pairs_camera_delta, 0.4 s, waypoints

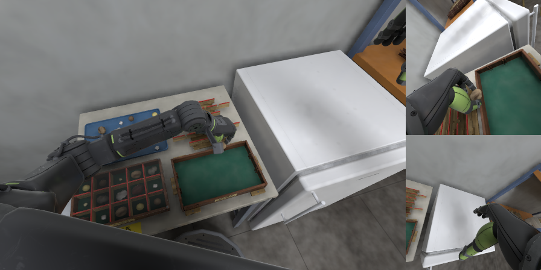R 345 -142 354, 0 56 83, 20 -81 55, 96, tips 15 -12 123, 21 106 124, 4 106 125, -13 107 122, -28 104 102. L 67 30 679, -1 56 83, -86 41 -29, 13, tips 15 -25 125, 15 -62 125, 6 -44 71, -10 -40 63, -21 -39 57. Base. Head 12 56. Camera 658, 0 -56 -83

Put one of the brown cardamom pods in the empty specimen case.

R: position x=+0 y=+0 z=+0 rotation rx=+0.1 ry=+0.0 rz=+0.0 | L: position x=+24 y=+37 z=+34 rotation rx=+0.2 ry=-0.2 rz=-1.0 grip=-13 thumb thumb_x=+0 thumb_y=-4 thumb_z=-1 index index_x=+0 index_y=+4 index_z=-1 middle middle_x=+0 middle_y=+0 middle_z=+0 ring ring_x=+0 ring_y=+0 ring_z=+0 little little_x=+0 little_y=+0 little_z=+0 | base forward=+0 left=+0 turn_left=+0.0
